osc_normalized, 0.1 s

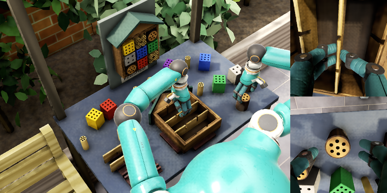R 307 -422 98, -1 0 -100, 1 100 0, 71, tips 0 -45 146, 12 43 147, -12 43 147. L 427 -165 67, -14 2 -99, 99 0 -14, 0, tips 0 9 145, 12 -8 147, -12 -8 146. Base. Camera -215 451 1222, 54 -36 -76, -61 -79 -5

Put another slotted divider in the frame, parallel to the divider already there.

[0.000, 0.000, 0.000, 0.000, 0.000, 0.000, -0.12, 0.000, 0.000, 0.000, 0.000, 0.000, 0.000, 0.000, 0.000, 0.000, 0.000, 0.000, 0.005, 0.000, 0.000, 0.000, 1.00, 0.000, 0.069, 0.031, 0.000, -0.063, 0.025, 0.000, -0.056, 0.025, 0.000, 0.000, 0.000]
